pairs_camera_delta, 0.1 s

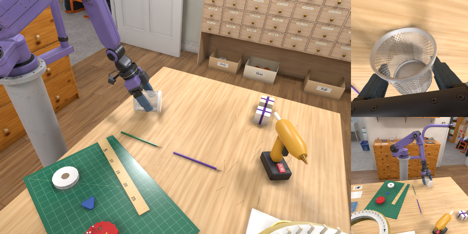R -96 -61 910, 46 70 54, 6 -64 77, 80. Camera 577, 4 -77 -64

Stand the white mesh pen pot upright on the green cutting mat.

grip=-4
